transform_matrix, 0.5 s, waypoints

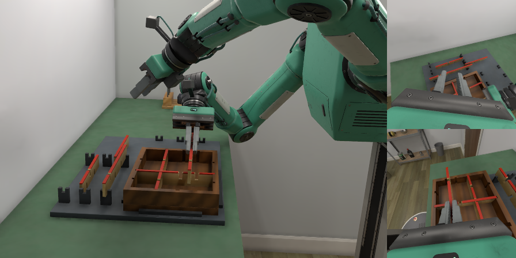R 469 57 125, 2 76 -65, 100 -3 1, 6. L 594 124 287, 63 -38 -68, -52 -86 0, 27. Base. Camera 476 1137 510, -1 -96 -29, -100 0 4
right matrix: 0.013 1.000 0.025 0.469 0.650 -0.027 0.760 0.057 0.760 0.006 -0.650 0.125; gripper: 0.006
left matrix: 0.584 -0.518 0.625 0.594 -0.350 -0.855 -0.381 0.124 0.732 0.004 -0.681 0.287; gripper: 0.027
base: 0.000 0.000 0.000

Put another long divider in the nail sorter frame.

right matrix: 0.013 1.000 0.021 0.453 0.649 -0.024 0.760 0.057 0.760 0.004 -0.650 0.115; gripper: 0.000
left matrix: 0.584 -0.518 0.625 0.594 -0.350 -0.856 -0.381 0.124 0.732 0.003 -0.681 0.287
